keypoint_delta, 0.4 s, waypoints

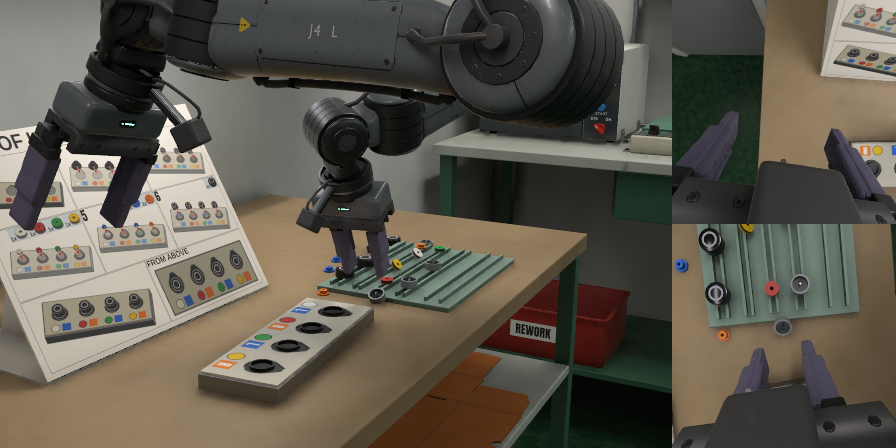R 41 360 1215, 20 92 34, 90 -4 -42, 37. L -250 202 852, -43 90 11, 58 18 80, 94. Base. Camera 430, 0 24 97, 100 0 0

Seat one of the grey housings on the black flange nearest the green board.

R510552518510490520507494512 L500500500499500500500500500 B500500500
